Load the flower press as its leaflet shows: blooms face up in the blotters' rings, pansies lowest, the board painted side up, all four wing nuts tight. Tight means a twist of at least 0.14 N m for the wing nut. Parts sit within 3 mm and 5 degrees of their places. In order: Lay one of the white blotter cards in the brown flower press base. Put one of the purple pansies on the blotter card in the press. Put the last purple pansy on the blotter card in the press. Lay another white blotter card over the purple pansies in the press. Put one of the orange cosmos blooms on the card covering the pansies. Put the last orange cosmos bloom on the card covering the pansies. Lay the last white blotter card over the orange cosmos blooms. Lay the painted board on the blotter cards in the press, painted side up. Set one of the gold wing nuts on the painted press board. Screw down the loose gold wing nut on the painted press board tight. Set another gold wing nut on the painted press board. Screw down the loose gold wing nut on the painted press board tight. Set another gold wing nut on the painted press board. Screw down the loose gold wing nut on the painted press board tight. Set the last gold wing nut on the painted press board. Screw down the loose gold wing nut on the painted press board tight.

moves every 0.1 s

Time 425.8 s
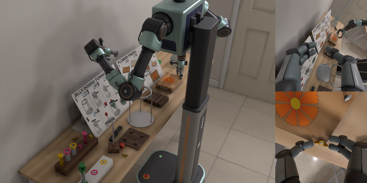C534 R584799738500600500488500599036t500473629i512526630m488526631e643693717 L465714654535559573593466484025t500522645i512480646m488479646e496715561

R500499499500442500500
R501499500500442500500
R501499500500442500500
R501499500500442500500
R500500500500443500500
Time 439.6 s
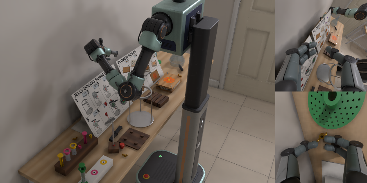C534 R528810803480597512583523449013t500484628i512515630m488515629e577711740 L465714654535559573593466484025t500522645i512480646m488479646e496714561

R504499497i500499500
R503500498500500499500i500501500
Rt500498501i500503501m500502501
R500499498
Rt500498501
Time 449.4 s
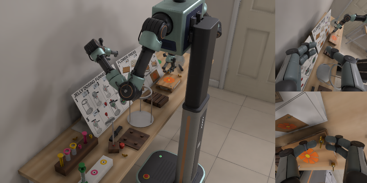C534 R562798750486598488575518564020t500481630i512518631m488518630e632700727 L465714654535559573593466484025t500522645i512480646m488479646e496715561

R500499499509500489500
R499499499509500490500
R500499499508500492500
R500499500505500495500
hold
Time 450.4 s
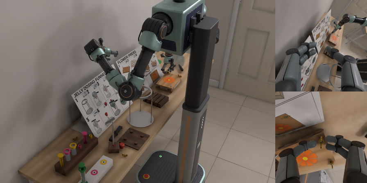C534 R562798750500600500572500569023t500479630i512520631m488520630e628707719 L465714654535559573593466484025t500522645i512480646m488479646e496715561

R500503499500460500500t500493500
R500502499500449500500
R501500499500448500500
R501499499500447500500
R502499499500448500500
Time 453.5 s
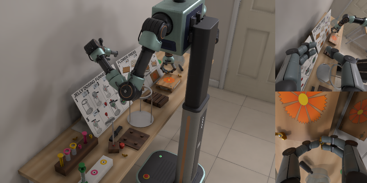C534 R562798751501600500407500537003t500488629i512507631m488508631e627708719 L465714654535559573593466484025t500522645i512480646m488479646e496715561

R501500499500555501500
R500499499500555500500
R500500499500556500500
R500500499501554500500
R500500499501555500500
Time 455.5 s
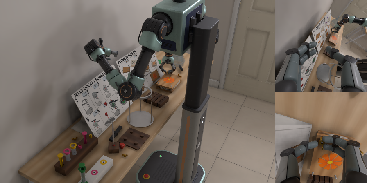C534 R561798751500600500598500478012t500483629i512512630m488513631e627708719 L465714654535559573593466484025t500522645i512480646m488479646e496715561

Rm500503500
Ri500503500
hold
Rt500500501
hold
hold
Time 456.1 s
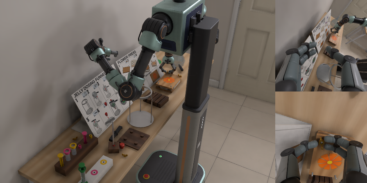C534 R562799751500600500598500478014t500483630i512515631m488515631e627708719 L465714654535559573593466484025t500522645i512480646m488479646e496715561

R501499499500478500500t500492500i500508500m500509500
R501499499500455500500t500489501i500511500m500511500
R501499499500446500500
R500499499500444500500
R500499499500445500500
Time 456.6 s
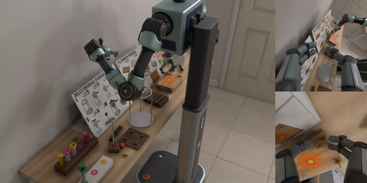C534 R562799750500600500583500556035t500473630i512526631m488525631e627708719 L465714654535559573593466484025t500522645i512480646m488479646e496715561

R501499500500445500500t500500499
R502499499500444500500
R502500499500444500500
R501500499500444501500
R501499500500445501500t500505500i500496500m500495500
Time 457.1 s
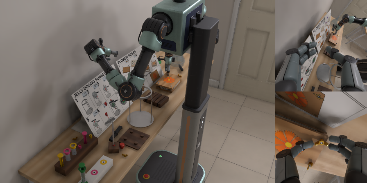C534 R562799750500600500496500600035t500473629i512526631m488526631e627708718 L465714654535559573593466484025t500522645i512480646m488479646e496715561

R501499500500445500500i500495500
R501499500500445500500t500505500i500495500m500495500
R501499500500444500500i500495500m500496500
R501499499500445500500t500506500i500495500m500495500
R501499499500444500500t500502500i500495500m500495500
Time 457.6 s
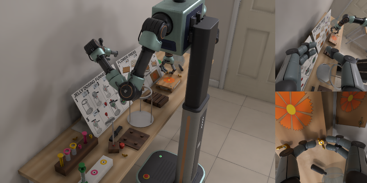C534 R562799750500600500413500550020t500481630i512518631m488518631e627708719 L465714654535559573593466484025t500522645i512480646m488479646e496715561

R501499500500449500500t500503500i500495500m500495500
R501499500500467500500t500502500i500495500m500495500
R501500500500488500500t500503500i500495500m500495500
Rt500504500i500495500m500495500
R500499499t500504500i500495500m500495500
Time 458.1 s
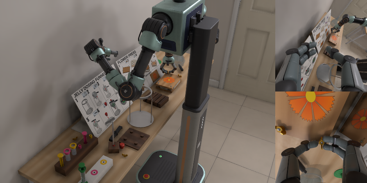C534 R562799751500600500401500512011t500484630i512512631m488512631e627708719 L465714654535559573593466484025t500522645i512480646m488479646e496715561

Rt500504500i500495500m500495500
Rt500504500i500495500m500495500
Rt500501499i500499499m500499499
Rt500504496i500497497m500496497
Rt500508494i500494495m500494495
R501499499500503500500t500509494i500493495m500493495
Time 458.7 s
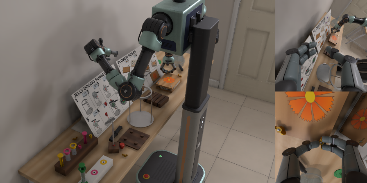C534 R562799751500600500401500513004t500488629i512509630m488508630e627708719 L465714654535559573593466484025t500522645i512480646m488479646e496715561

R501499499500522500500i500492496m500492496
R501499499500543501500t500508496
R501499499500554501500
R500499499500555500500
R500499499500555500500
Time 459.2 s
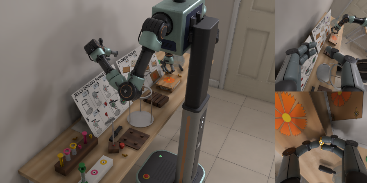C534 R562799750500600499441500581003t500488629i512508630m488508631e627708719 L465714654535559573593466484025t500522645i512480646m488479646e496715561

R500499499501556500500
R500499499501556500500
R500499499500556500500
R500499499500556500500
R500499500500556500500
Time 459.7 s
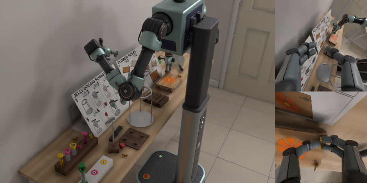C534 R562799750500600500537500593003t500488629i512508630m488508631e627708719 L465714654535559573593466484025t500522645i512480646m488479646e496715561

R500499500501556500500
R500499500501556500500
R500500500501556500500
R500500500500556500500
R500499500500556500500
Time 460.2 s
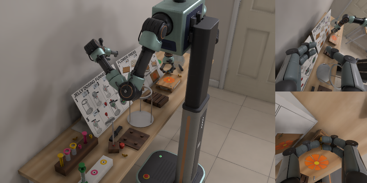C534 R562799750500600500596500527003t500488629i512508630m488508631e627708718 L465714654535559573593466484025t500522645i512480646m488479646e496715561

R500499500500551500500t500506497i500494497m500493496
R500499500500533500500t500502499i500498499m500498499
R500499500500513500500t500499500i500501500m500501500
Rt500498500i500502500m500502500
Rt500496500i500503500m500503500
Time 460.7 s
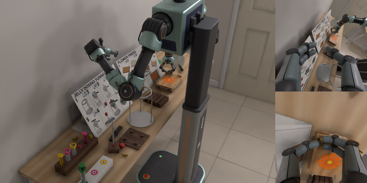C534 R562799751500600500598500478007t500486629i512510631m488510631e627708719 L465714654535559573593466484025t500522645i512480646m488479646e496715561

Rt500495500i500504499m500504499
Rt500498500
Ri500503500m500503500
Ri500503500
hold
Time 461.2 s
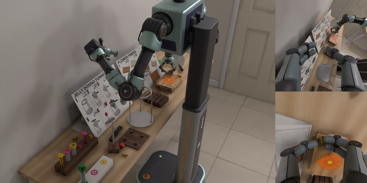C534 R561799751500600500598500478014t500484629i512514630m488514631e627708719 L465714654535559573593466484025t500522645i512480646m488479646e496715561

Ri500501500
hold
hold
R501500499500477500500t500492501i500508501m500509500
R501500499500453500500t500489502i500511501m500512500
R501499499501442500500i500510500
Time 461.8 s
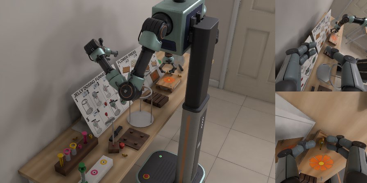C534 R562799751500600500598500520030t500476630i512522631m488523631e627708719 L465714654535559573593466484025t500522645i512480646m488479646e496715561

R501499499500442500500
R501499499500441500500t500498500
R501499499500443500500t500499499
R501499499500442500500t500500499
R501499499500442500500
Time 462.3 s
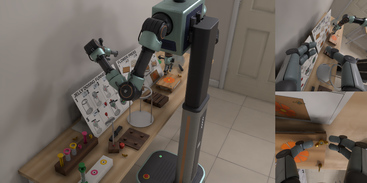C534 R562799750500600500529500596037t500473630i512526631m488526631e627708718 L465714654535559573593466484025t500522645i512480646m488479646e496715561

R501499499500442500500
R502499500500443500500
R502500500500443500500
R501500500500442500500
R501499500499441500500
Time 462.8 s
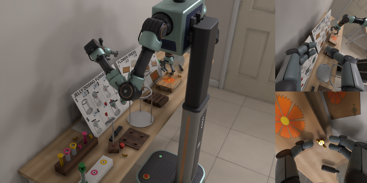C534 R562799750500600500440500580036t500473630i512526631m488526631e627708718 L465714654535559573593466484025t500522645i512480646m488479646e496715561

R501499500499442500500
R501499500500442500500
R500499500500443501500
R500499500500441500500
R501499500500442500500
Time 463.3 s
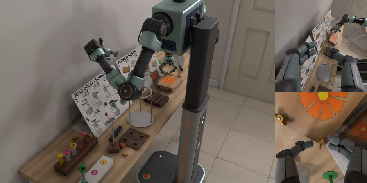C534 R562799751500600500403500477036t500473630i512526631m488526631e627708719 L465714654535559573593466484025t500522645i512480646m488479646e496715561

R501499499500441500500
R501499499500442500500
R500499500500442500500
R500499500500443500500
R500500500500441500500
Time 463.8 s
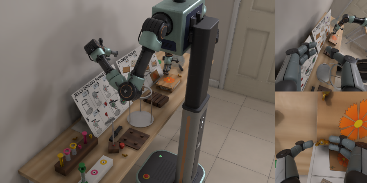C534 R562799751500600500473500404036t500473630i512526631m488526631e627708719 L465714654535559573593466484025t500522645i512480646m488479646e496715561

R500500499500442500500t500505500i500496500m500495500
R500499499500443500500t500502499i500499500m500498499
R500499499500442500500t500504498i500497499m500496498
R500499499500442500500t500505500i500493500m500495500
R501499499500447500500t500503500i500495500
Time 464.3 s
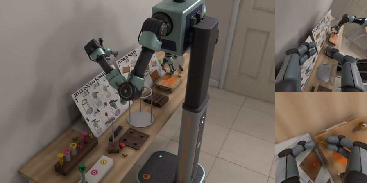C534 R562799751500600500563500423028t500477629i512522630m488522630e627708719 L465714654535559573593466484025t500522645i512480646m488479646e496715561

R501499499500467500500t500502501i500496501m500496501
R501499499500486500500t500502500i500495500m500495500
Rt500503500i500495500m500495500
Rt500503500i500495500m500495500
Rt500504500i500495500m500495500
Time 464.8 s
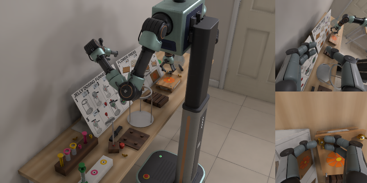C534 R562799751500600500584500445017t500481629i512515631m488515631e627708719 L465714654535559573593466484025t500522645i512480646m488479646e496715561

Rt500504500i500495500m500500499
Rt500504500i500495500
R500500500t500504500i500495500
Rt500504500i500495500
Rt500504500i500495500
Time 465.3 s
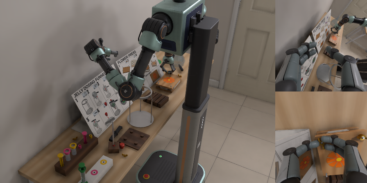C534 R562799751500600500583500445008t500487630i512508631m488516630e627708719 L465714654535559573593466484025t500522645i512480646m488479646e496715561

Rt500500499i500499499
Rt500502498i500497498m500497499
Rt500506496i500495496m500494498
R501499499500504500500t500509495i500493496m500492497
R501499499500524500500
R501499499500545500500t500507496
R501499499500556500500t500506497i500495498m500495498
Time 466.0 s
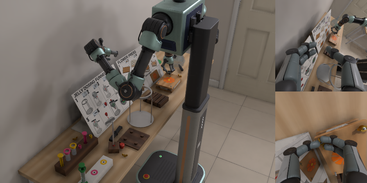C534 R562799751500600500561500421004t500489629i512506630m488514630e627708719 L465714654535559573593466484025t500522645i512480646m488479646e496715561

R501499499500557500500t500507496i500494497m500494497
R501499499500558500500t500506497i500495498m500495498
R500499499500558500500t500507496i500494497m500494497
R500500499501559500500t500506497i500495498m500495498
R500500499501559500500t500507496i500495497m500494497
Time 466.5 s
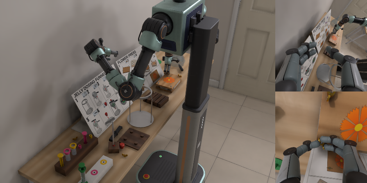C534 R562799751500600500471500404004t500489629i512506630m488514630e627708719 L465714654535559573593466484025t500522645i512480646m488479646e496715561

R500499500500558500500t500508495i500494497m500493496
R500500500500557501500
R500500500500558500500t500509494i500493496m500492496
R500499500500558500500t500509495
R500500500500559500500
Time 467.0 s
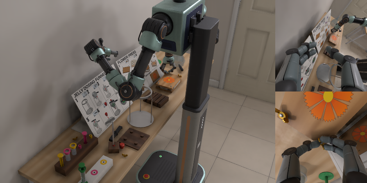C534 R562799750500600499401500489003t500489629i512506630m488513630e627708719 L465714654535559573593466484025t500522645i512480646m488479646e496715561

R500500500501557500500
R500500500501559500500
R500500500500558500500
R500500500500559501500
R501500500500559500500
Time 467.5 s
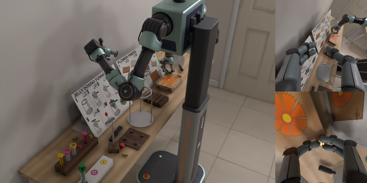C534 R562799750500600500433500574003t500489629i512506630m488513630e627708718 L465714654535559573593466484025t500522645i512480646m488479646e496715561

R501500500500558500500
R501500500500559500500
R501500500501559500500
R501500500501558500500
R501500500500559500500t500508495i500494497m500493496
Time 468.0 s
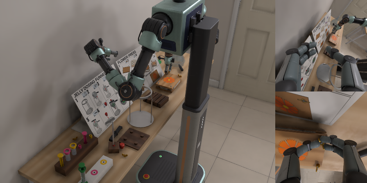C534 R562799750500600500542500591003t500489629i512506630m488513630e627708718 L465714654535559573593466484025t500522645i512480646m488479646e496715561

R501500500500557500500t500509495i500493497
R501500500500558500500m500492496
R501500500500558500500
R501500500500558500500
R501500500500554500500t500507496i500495498m500494497
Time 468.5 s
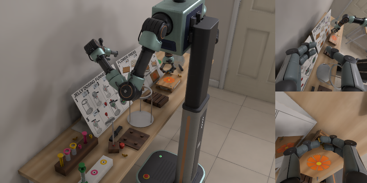C534 R562799751500600500598500519003t500489629i512505630m488513630e627708719 L465714654535559573593466484025t500522645i512480646m488479646e496715561

R501500499500535500500t500502499i500498499m500498499
R501500499500514500500t500499500i500501500m500501500
Rt500498500i500502500m500502500
Rt500497500i500504500m500503500
R500499499500500500500t500496500i500505500m500504500
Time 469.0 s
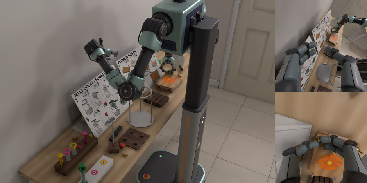C534 R562799751500600500598500478007t500487629i512507630m488515630e627708719 L465714654535559573593466484025t500522645i512480646m488479646e496715561

Rm500503500
Ri500503500m500499500
Ri500505500m500497500
hold
hold
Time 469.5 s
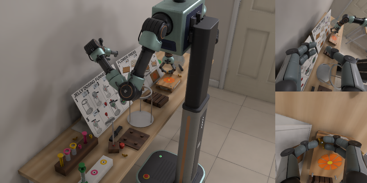C534 R562799751500600500598500478013t500484629i512513630m488516631e627708718 L465714654535559573593466484025t500522645i512480646m488479646e496715561

hold
R501500499500478500500t500496500i500505500m500504500
R501500499500455500500t500489501i500511500m500512500
R501499499500447500500
R501499499500446500500m500507500
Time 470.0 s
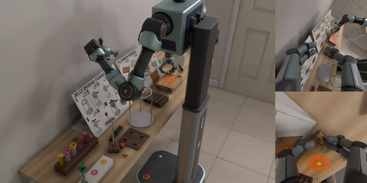C534 R562799751500600500596500528031t500475630i512523630m488524631e627708718 L465714654535559573593466484025t500522645i512480646m488479646e496715561

R501499499500444500500
R501499499500444500500
R501499499500444500500t500500499
R501499499500445500500
R501500499500445500500
